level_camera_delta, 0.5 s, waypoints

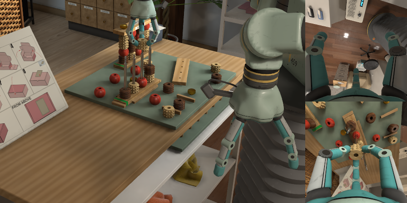R -15 620 1581, 1 100 0, 9 0 -100, 33, tips 0 -25 146, 21 12 145, -22 12 145. L 199 516 759, 0 100 0, -19 0 98, 142, tips 0 82 147, 71 -41 147, -71 -41 147. Base. Camera 826, 2 48 88, 100 -3 0

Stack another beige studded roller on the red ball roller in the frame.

R500567499500499501485t500514494i483489491m519490491 L500500500 B500500500
